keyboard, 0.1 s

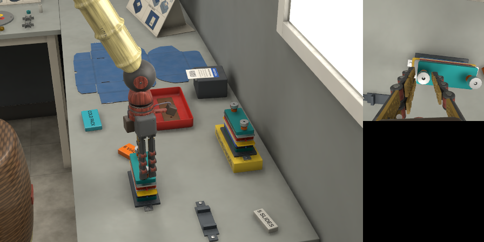R -110 945 1349, 1 100 0, -35 0 94, 35. Base. Camera 1059, -1 51 86, 100 1 0

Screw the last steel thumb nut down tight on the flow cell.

-
